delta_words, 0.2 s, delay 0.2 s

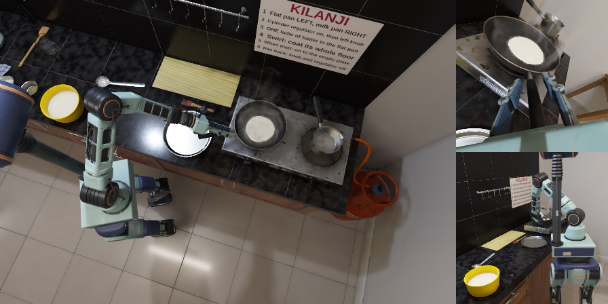R -4 1268 483, 86 49 -9, 28 -62 -73, 50. Base. Camera 2244, 0 96 29, 100 0 0

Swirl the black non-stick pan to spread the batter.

R right 0 close 33 B500500500
